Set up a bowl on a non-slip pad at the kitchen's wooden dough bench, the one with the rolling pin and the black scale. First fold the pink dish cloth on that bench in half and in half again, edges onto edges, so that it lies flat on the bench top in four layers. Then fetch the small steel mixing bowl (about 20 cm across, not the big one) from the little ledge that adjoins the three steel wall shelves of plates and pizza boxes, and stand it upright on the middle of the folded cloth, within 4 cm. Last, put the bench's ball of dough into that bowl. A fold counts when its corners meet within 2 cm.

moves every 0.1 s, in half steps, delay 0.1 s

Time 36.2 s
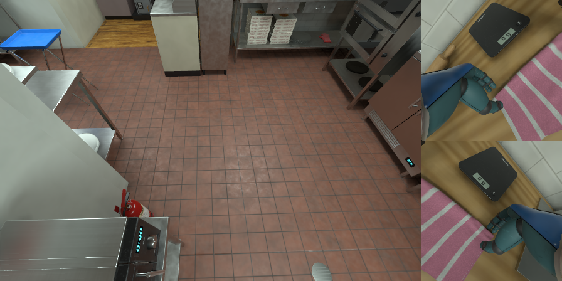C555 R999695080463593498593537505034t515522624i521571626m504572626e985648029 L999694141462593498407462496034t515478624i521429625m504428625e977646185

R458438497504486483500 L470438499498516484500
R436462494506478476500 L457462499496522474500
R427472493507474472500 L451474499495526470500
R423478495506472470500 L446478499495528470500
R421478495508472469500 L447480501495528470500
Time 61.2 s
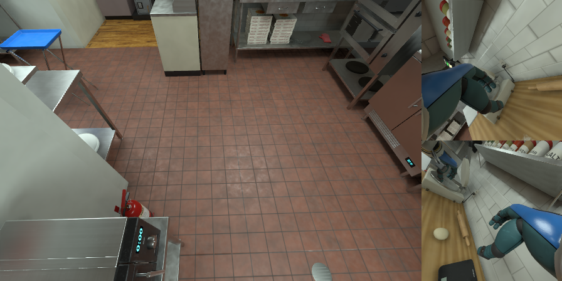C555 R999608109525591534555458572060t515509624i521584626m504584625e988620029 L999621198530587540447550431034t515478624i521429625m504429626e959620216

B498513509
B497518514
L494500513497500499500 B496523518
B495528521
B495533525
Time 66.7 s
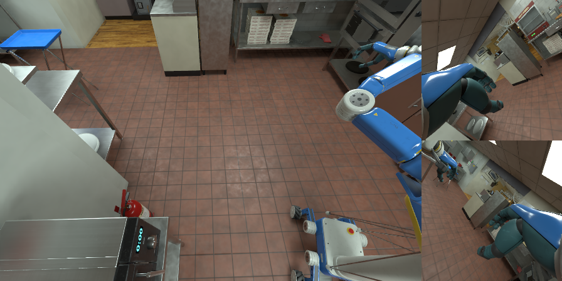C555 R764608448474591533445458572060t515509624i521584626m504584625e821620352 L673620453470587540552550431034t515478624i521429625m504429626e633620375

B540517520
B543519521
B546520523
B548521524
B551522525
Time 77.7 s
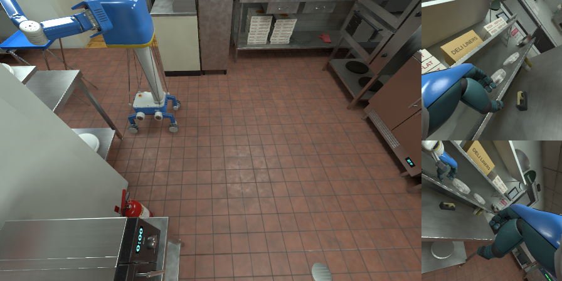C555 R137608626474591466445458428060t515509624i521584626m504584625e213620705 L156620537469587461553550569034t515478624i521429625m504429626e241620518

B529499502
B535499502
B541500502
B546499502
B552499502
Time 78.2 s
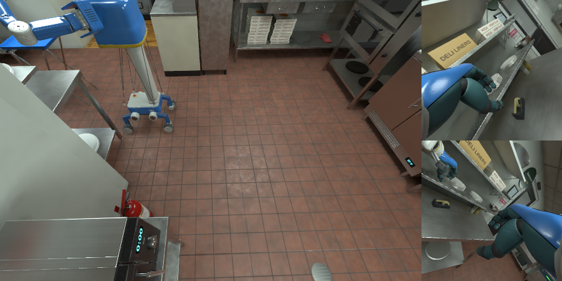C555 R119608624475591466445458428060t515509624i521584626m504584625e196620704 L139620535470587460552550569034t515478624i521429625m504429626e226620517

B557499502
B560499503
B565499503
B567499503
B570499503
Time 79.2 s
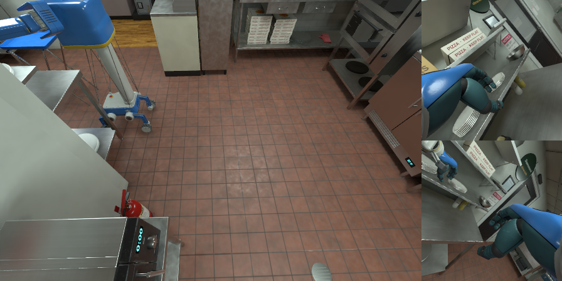C555 R049609617476591466447458427060t515509624i521584626m504584625e127620699 L070621529471587460551550570034t515478624i521429625m504429626e160620513

B576499504
B575499503
B573499503
B571499503
B567498503
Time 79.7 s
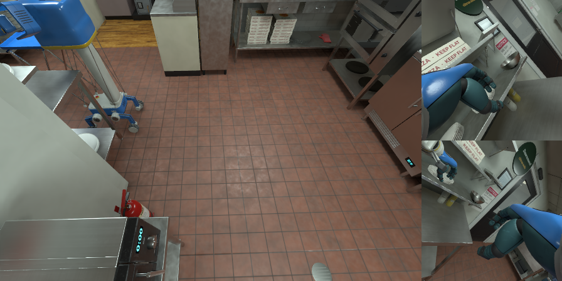C555 R013609613476591465448458426060t515509624i521584626m504584625e086620695 L036621524471587460550550571034t515478624i521429625m504429626e122620509

B564499503
B561499503
B556499503
B551499503
B546499502
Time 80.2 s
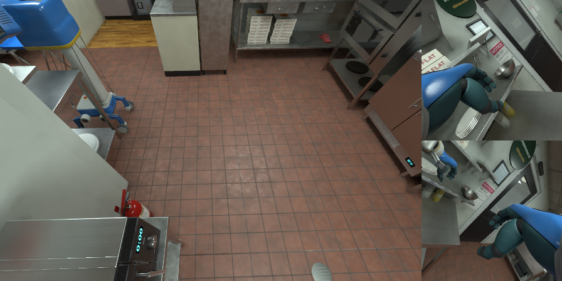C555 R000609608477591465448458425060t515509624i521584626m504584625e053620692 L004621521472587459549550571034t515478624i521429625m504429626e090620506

B540500501
B534500501
B529500502
B523499502
B516499501
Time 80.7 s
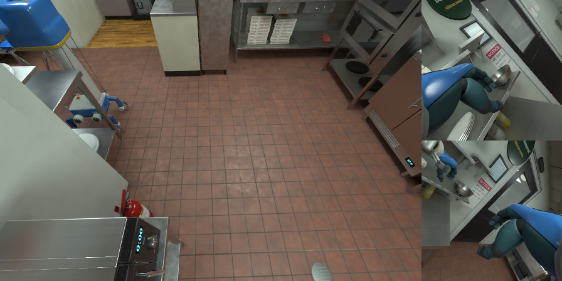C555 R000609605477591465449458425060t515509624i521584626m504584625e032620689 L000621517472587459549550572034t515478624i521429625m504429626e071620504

B510500500
hold
hold
hold
hold
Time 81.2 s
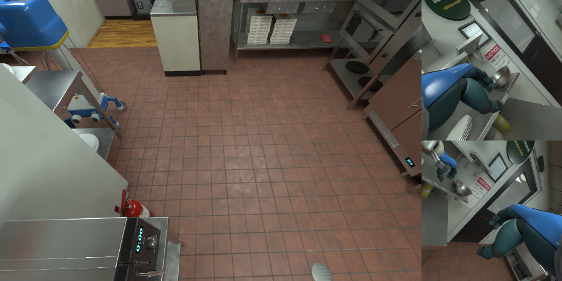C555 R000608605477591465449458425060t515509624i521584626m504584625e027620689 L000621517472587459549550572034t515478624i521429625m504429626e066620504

hold
hold
hold
hold
hold
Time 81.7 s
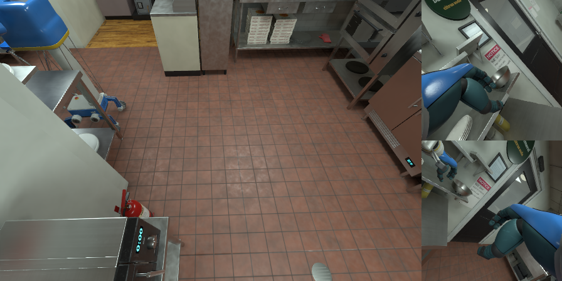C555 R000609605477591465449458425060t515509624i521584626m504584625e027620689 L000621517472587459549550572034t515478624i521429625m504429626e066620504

L492496479498500501500t500498500m500501500
L478498453496500501500t500493499i500503500m500503499
L467500429497498503500t500498500i500502500m500502500
L461500419497500503500t500494499i500503500m500502500
L459498415495500504500t500502500i500500501m500500501
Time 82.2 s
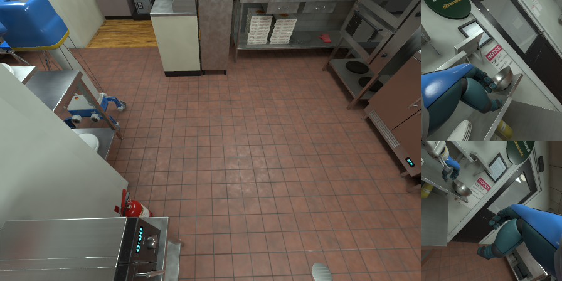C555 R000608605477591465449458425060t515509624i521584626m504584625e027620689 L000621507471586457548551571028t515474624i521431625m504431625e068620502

L461498412493500505500m499500500
L459498415m500499500e500496500
L459498413495500504500i500500499
L458498416493498505500
L458506417
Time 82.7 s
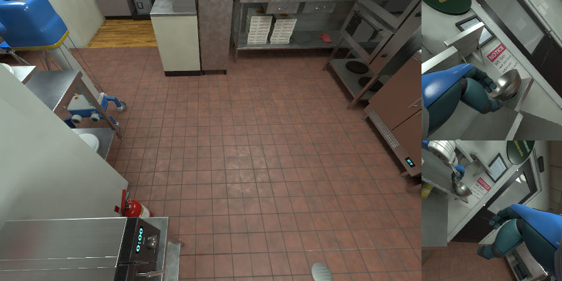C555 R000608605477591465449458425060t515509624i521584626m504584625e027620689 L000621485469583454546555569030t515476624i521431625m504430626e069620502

L458514424497500503500
L459522432m500501500
L467524446
L475520462
L487510482
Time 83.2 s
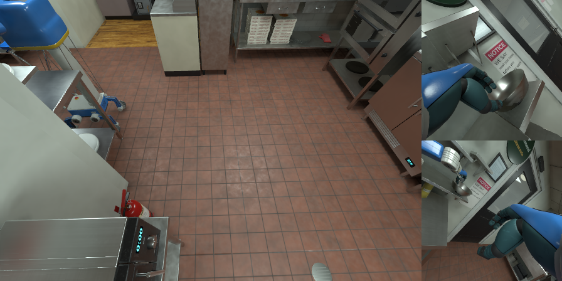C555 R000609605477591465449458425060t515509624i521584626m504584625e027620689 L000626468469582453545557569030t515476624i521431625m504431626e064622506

hold
L501494504498500501500
L503494503
hold
L499508498
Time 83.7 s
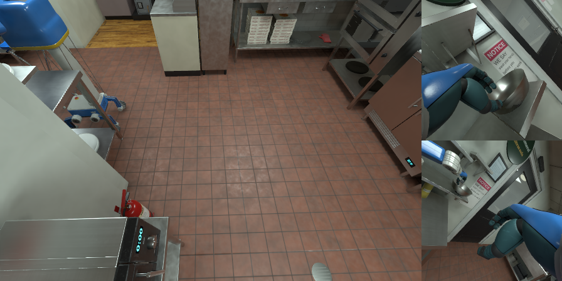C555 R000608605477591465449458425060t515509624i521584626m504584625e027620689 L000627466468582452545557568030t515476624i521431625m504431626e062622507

L493526488
L489542481
L485548478
L486548480
L489546481
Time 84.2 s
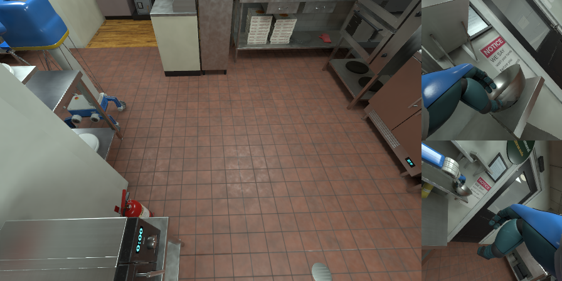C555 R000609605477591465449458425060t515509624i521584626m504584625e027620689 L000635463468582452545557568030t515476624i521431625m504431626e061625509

L489544483
L489544483
L489542483
L492538484
L494526489
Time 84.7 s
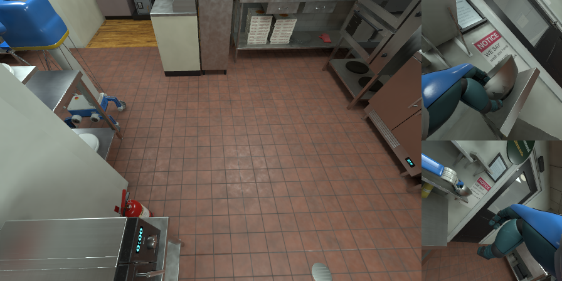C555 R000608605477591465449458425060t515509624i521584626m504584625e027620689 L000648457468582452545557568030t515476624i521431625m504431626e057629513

hold
hold
L506494504
hold
Lt500496501i500503501m500505500
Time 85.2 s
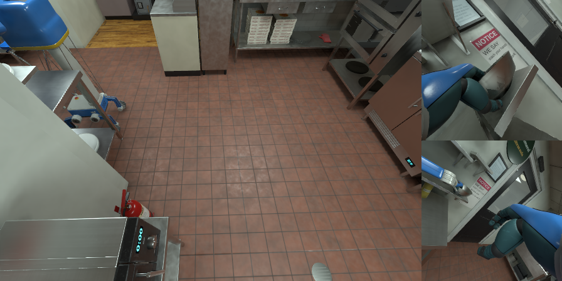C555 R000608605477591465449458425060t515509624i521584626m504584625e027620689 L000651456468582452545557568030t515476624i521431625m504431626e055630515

hold
Lt500496500i500504500m500506500
Lt500494500i500507500m500506500
Lt500494500m500506500
Li500506500m500506500
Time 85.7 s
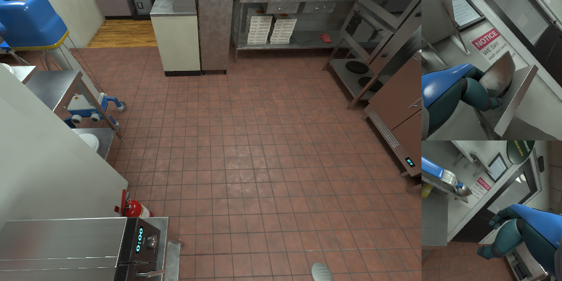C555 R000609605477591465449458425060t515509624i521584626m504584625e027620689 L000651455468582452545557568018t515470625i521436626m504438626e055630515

Lt500495500i500507500m500506500
Lt500494500i500506500m500506500
Lt500494500i500506500m500506500
Lt500494499i500507499m500505499
Lt500497499i500503499m500502499
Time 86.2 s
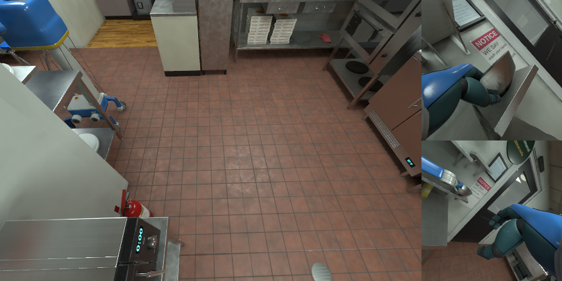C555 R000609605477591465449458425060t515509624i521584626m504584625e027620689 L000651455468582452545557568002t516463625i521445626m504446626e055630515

Lt501485495i499510496m500506497
Lt503471486i498518491m501510494
Lt505462479i497524487m501513492
hold
Lm500513493
hold
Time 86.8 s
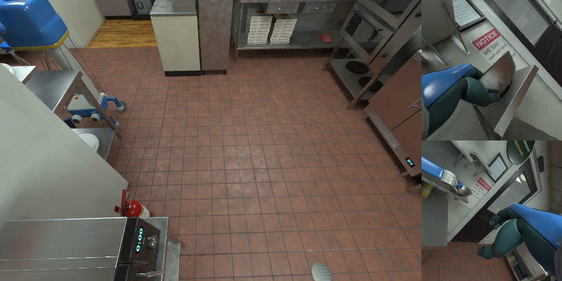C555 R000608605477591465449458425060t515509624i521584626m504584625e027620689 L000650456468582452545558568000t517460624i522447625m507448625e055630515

Lt503464480
hold
hold
L503496503
L503482503497500503500
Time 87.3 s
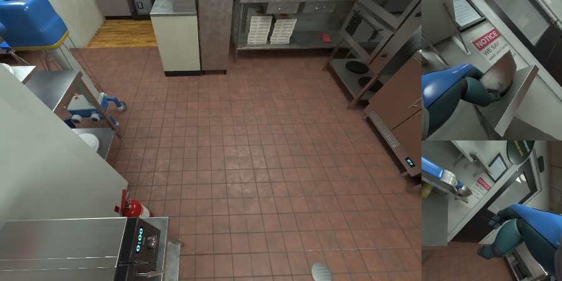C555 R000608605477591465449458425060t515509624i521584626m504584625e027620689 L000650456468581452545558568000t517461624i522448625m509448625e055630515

L506466504491500505500
L511454513488500509500
L517448523486502509500e527496469
L523448532486502509500t506464480i497520490m496514492e530496467
L525452531486500509500e522494474
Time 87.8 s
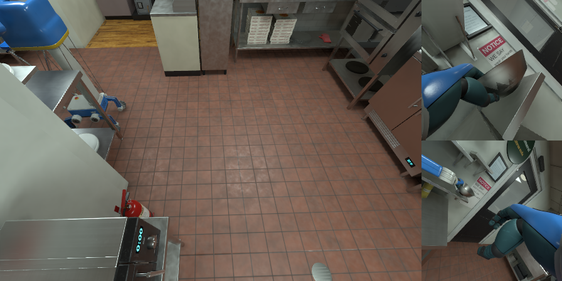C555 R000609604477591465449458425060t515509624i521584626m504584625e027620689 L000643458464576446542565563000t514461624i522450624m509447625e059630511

L517468523i497519490m496516491
hold
Lt508463479m498515491
hold
hold
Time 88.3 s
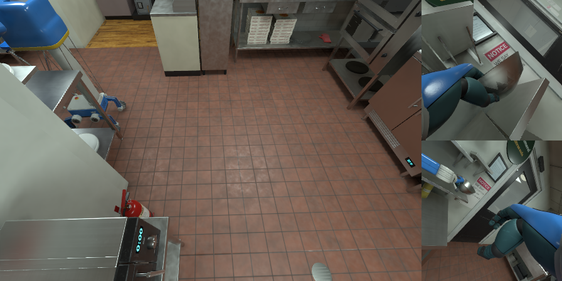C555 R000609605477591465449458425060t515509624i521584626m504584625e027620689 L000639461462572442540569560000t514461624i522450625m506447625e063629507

Lt509463479m500513493
L506490504
L506488504
hold
hold
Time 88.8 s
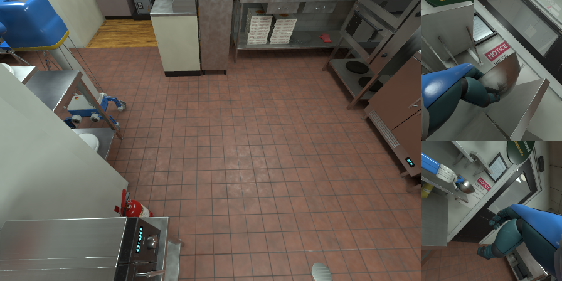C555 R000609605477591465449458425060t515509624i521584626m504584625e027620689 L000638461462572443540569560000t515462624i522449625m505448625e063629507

hold
R507504519502500499500 L501492532496506501500
R512512536504502499500 L495492562496512501500
R516522554505502496500 L492490593498518501500
R519526561507502495500 L490488609498520501500
R518528566507502495500 L489488618498524501500e498500501
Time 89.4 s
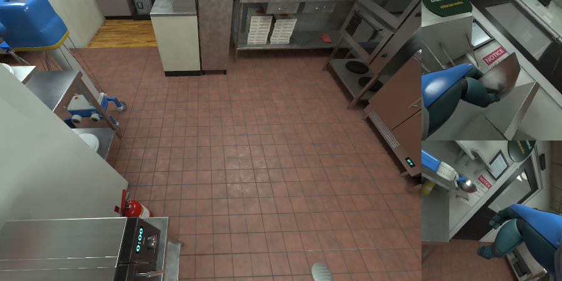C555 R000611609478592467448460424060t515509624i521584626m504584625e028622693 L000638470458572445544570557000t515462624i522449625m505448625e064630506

R518528566507502495500 L487490618498524501500
R518530566508502493500 L489490618501524502500
R518530566509502495500 L491492619501524502500
R518528566509502495500 L499494616500524500500t509462479
R519530568509504495500 L506494618498526501500e492504507
